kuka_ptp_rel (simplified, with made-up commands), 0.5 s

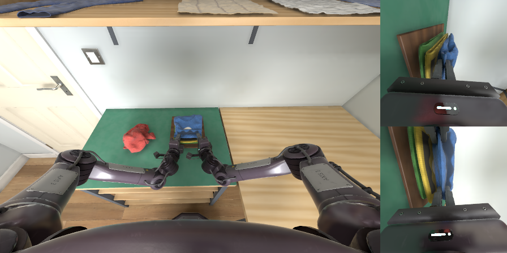R joints 57 28 -123 88 57 -45 -22, 570 -49 877, 94 21 -25, 25 1 97, 8. L joints 53 29 -119 89 62 -47 -28, 564 66 877, 96 -13 -25, 25 1 97, 7. Torso joints 783. Base. Head 0 50. Camera 133 0 1489, 64 0 -77, 0 -100 0

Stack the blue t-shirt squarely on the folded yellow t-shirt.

R: PTP_REL {A1 -0.90, A2 0.04, A3 0.71, A4 -0.76, A5 -2.47, A6 0.28, A7 1.93}
R: GRIP(6.8)
L: PTP_REL {A1 -0.85, A2 0.12, A3 0.83, A4 -0.59, A5 -2.85, A6 -0.18, A7 2.01}
L: GRIP(4.3)
